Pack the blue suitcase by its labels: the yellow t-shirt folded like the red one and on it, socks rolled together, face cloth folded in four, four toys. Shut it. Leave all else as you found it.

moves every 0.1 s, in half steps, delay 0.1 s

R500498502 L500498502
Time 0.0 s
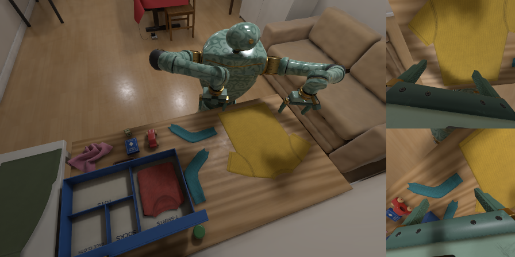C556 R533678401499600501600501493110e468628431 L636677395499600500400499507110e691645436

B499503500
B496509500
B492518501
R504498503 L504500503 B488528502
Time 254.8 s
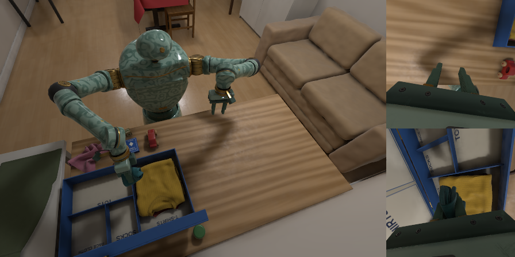C556 R443683308511593465473537589017e382627375 L538675389499599483401497487041e585648449

B520475500
B519476500
B518477501
R500498502 B517478501
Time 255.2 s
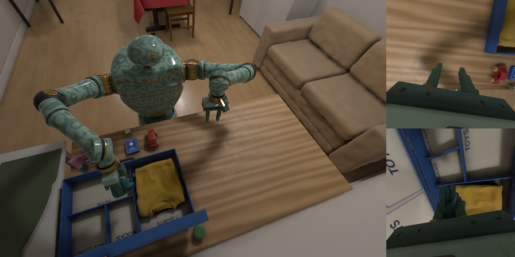C556 R436683299511593465473537589017e374627364 L531675380499599483401497487041e578648438

B516480500
B514482500
B513484500
L500498502 B511486500
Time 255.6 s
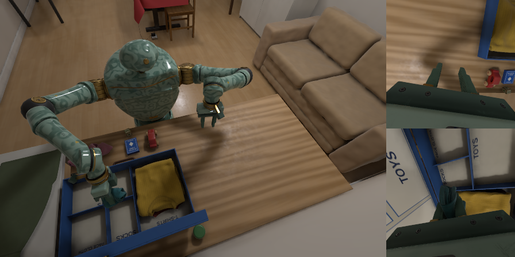C556 R430683290511593465472537589017e368627354 L525675371499599483401497487041e571648429

B509488500
B507491500
B505494500
B503496500
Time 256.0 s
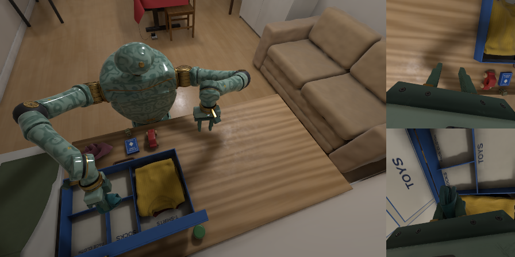C556 R426683284511593465472537589017e364627349 L521675365499599483401497487041e568648424

hold
hold
hold
hold
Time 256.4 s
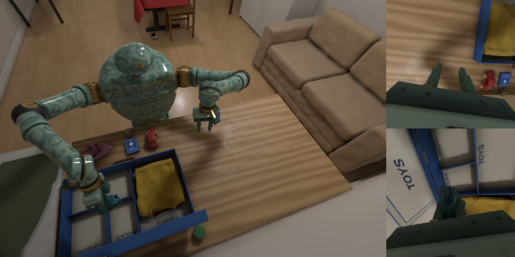C556 R426683283511593465472537589017e363627348 L521675365499599483401497487041e567648423

hold
hold
R503510494
R504522487498500500500
R508536479496500499500
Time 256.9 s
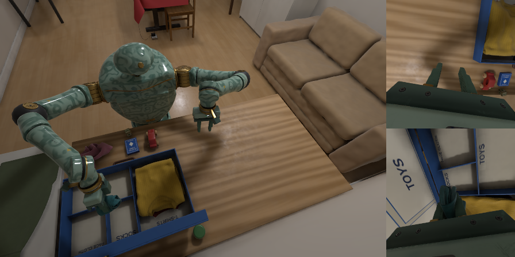C556 R426683283511593465472537589017e364628348 L521675365499599483401497487041e567648423

R511542475
R511546475494500499500
R509550475494500497500
R506550477494500497500
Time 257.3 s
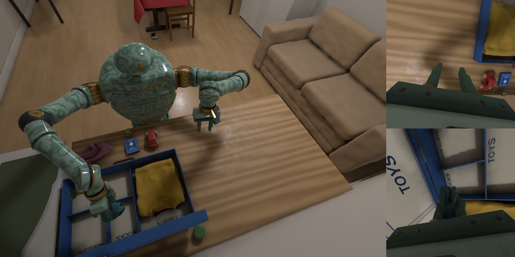C556 R428692278511592462473539588017e367633344 L521675365499599483401497487041e567648423

R506550477
R508550477496500499500
R508550477
R506550477
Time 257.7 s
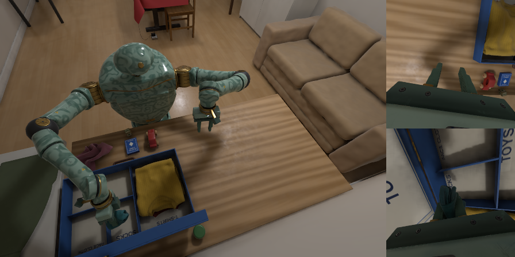C556 R430705272513591460473542587017e369640341 L521675365499599483401497487041e567648423

R506550479
R504550487
R501550494
R497540504
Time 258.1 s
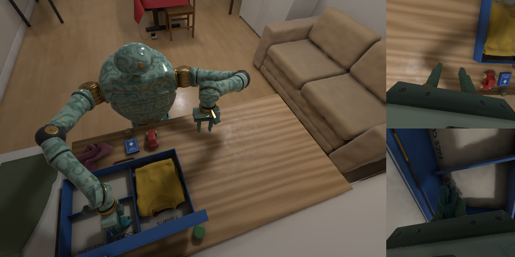C556 R431716268513591460473542587017e373647338 L521675365499599483401497487041e567648423

R497528508
R499512508
hold
hold
